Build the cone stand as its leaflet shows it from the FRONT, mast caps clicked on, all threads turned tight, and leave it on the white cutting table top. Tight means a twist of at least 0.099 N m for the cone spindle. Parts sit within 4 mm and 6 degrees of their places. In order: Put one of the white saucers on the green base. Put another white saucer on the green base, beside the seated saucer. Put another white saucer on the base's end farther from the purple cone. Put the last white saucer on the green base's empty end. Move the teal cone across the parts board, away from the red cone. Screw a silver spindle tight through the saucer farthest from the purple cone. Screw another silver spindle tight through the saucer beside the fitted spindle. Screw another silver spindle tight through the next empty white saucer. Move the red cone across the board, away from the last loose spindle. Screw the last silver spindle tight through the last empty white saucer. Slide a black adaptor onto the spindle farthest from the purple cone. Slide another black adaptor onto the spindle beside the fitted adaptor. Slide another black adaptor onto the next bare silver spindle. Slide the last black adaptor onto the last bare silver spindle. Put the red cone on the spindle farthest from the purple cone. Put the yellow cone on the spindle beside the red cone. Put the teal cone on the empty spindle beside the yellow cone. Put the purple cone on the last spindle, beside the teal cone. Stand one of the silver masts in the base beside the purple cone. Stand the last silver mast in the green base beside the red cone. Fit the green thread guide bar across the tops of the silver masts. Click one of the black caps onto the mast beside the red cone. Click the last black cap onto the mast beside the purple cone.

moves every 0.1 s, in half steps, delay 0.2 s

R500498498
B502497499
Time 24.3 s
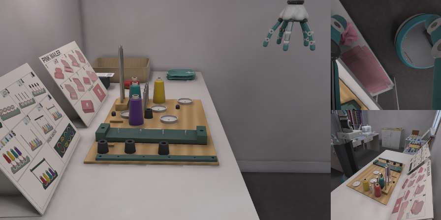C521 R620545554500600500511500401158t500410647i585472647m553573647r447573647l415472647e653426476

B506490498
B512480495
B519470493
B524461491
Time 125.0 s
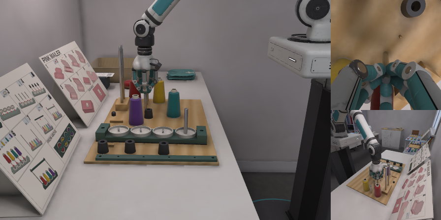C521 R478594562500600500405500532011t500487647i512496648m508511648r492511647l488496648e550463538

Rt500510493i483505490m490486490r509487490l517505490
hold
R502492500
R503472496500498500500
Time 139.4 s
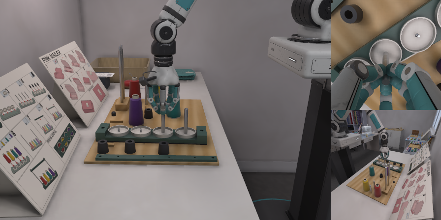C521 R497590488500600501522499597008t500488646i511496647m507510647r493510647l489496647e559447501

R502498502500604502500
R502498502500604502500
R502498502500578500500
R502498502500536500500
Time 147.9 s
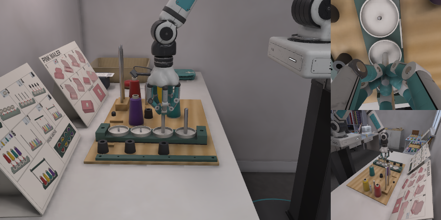C521 R497590488500600501591500542008t500487646i511496647m507509646r493510647l488496646e559447500

R502498500498446500500t500499499m500500499r500500499
R502498502498414500500t500499499i500499499m500500499r499501499l499500499
R502498502500398500500t500498500i501499499m501501499r498502500l497499500
R502498502500396500500t500498500i502499499m502501499
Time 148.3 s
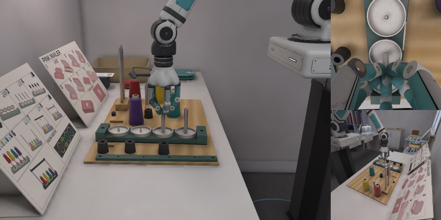C521 R497590488500600500574500567012t500486646i514496647m508511647r492511647l487495646e559447501

R502498502500396500500t500499500r499501500
R502498502500396500500t500501500i501499500m501500500
R502498502500396500500t500500501i502499500m501502500r499502500
R502498502500398500500
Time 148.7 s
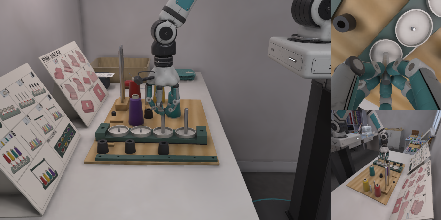C521 R497590488500600501506499600016t500484646i515495646m510512646r491512646l484495646e559447500

R502498502498398500500t500499500l499500500
R502498500498396500500t500499500m500501500
R502498502500396500500m500501500
R502498502500396500500m500501501
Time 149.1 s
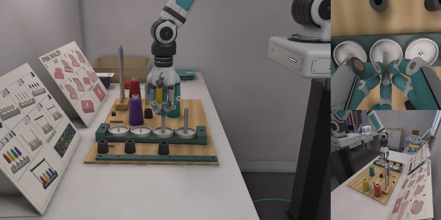C521 R497590488500600500427500569018t500483646i517494646m510514646r490514647l484495646e559447501

R502498502500396500500
R502498502500396500500
R502498500500396500500
R502498500500396500500
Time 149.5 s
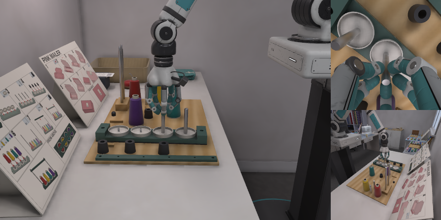C521 R497590488500600500400500508019t500483646i517494646m511515647r490514647l483495646e559447501

R502498502500398500500
R502498502500398500500
R502498502500396500500
R502498500500396500500
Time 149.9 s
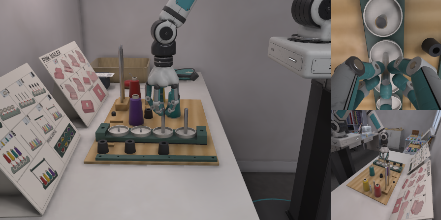C521 R497590488500600500423500436019t500483646i517494646m510515647r490514647l483495646e559447501

R502498500500396500500
R502498502500396500500
R502498502500396500500
R502498502500404500500
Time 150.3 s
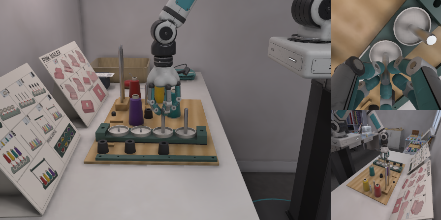C521 R497590488500600500491500400019t500483646i517494646m510515647r490514647l483495646e559447501

R502498502500440500500
R502498502500478500500
hold
hold
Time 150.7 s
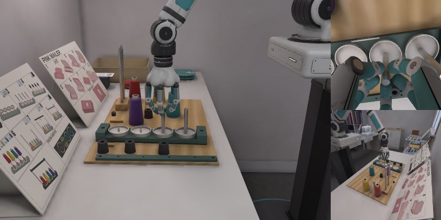C521 R497590488501600500545500411019t500483646i517494646m510515647r490514647l483495646e559448501

R502498500500504502500t500501500i499500500m499498500r501499500l501500500
R502498500500510502500t500504500i496501500m497496500r503496500l504501500
R502498502500514500500m497495500
R502498502500522500500t500504500i496502500m497495499r503496499l504502500
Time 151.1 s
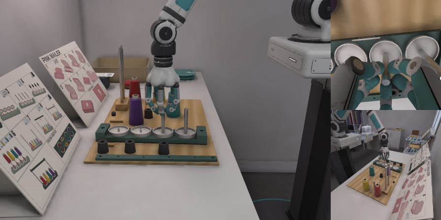C521 R497590488500600500542500409016t500484646i516495646m510513647r491513647l484495646e559447500

R502498502500554500500t500499500i496502500m496495499r503495499l504502500
R504498503500586500500t500499500i496502500m499499499r500499500l504502500
R502498502500602500500t500504498i496502497m496495497r503496497l505501497
R502498502500604500500t500512494i487505491m490488490r508488491l514504490
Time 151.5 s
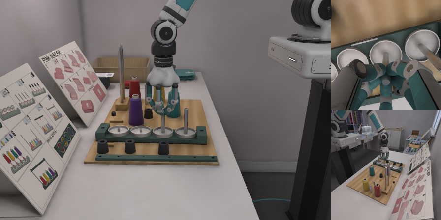C521 R497590488500600501514501401011t500486647i513496647m508510648r493511647l487496647e559447500

R502498502500604500500t500517490i479507484m485481483r513481484l523506483
R502498502500604502500t500517489i477508483m484479481r514479482l524507482
R502496502500604502500m485480482r514480483l523506483
R502496502500604500500t500516490
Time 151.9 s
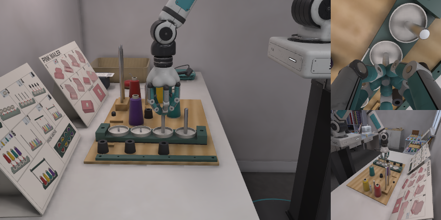C521 R497590488501600501441501419007t500488646i511496645m507509646r494510646l488497646e559448500

R502496502500604500500l523506484
R502496502500604502500i479507485
R502496502500606502500
R502496502498606500500
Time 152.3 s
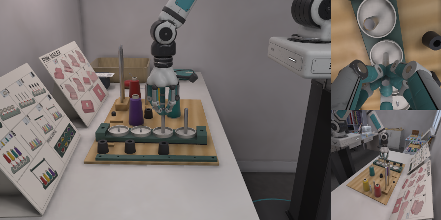C521 R497590488500600501401500484007t500489645i511496645m507509646r494510646l489497646e559448500

R502496502498604500500
R502496502500604500500
R504496503500604500500
R504496503500604500500
